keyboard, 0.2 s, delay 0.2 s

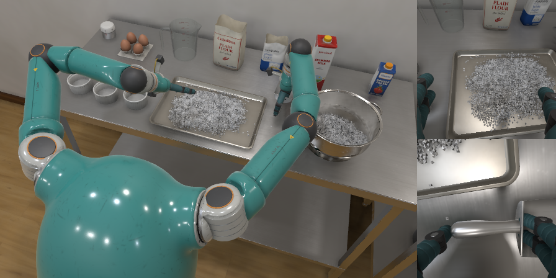R 284 910 906, -8 100 -2, 41 5 91, 83, tips 0 -51 145, 12 49 147, -12 49 147. L -103 796 869, 36 66 66, 90 -5 -44, 126, tips 0 75 145, 12 -74 147, -12 -74 147. Camera 1866, 2 78 63, 100 -2 0

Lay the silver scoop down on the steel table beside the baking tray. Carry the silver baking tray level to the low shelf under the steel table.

R> d1 x15 L> d14 f6 s9 i1
